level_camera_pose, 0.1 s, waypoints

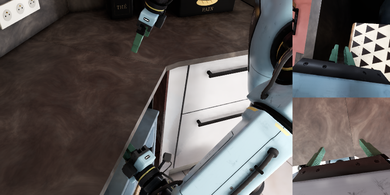R -8 409 792, -31 94 11, 31 -1 95, 110. L -71 595 513, -65 -28 70, -32 94 8, 19. Camera 762, 1 64 77, 100 -2 0
R498602448469594511531499595110 L482649378435472570468594508019

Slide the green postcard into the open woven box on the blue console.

R498602448469594511532499595110 L494649374
